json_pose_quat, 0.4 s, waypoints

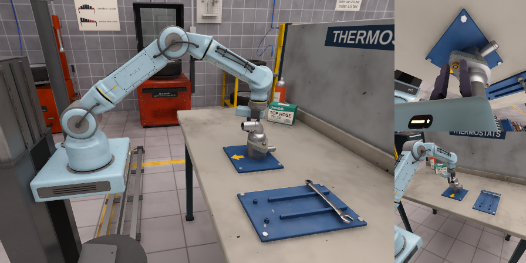R 687 -45 96, 0 0 -100, 84 -55 0, 20. Base. Camera 312 -816 440, 17 90 -39, 98 -19 0
{"arm": {"position": [0.687, -0.045, 0.096], "rotation": [0.002, -0.879, -0.477, 0.000], "gripper": 0.020}, "base": [0.000, 0.000, 0.000]}

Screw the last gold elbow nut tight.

{"arm": {"position": [0.689, -0.039, 0.096], "rotation": [0.002, -0.666, -0.746, 0.000]}}
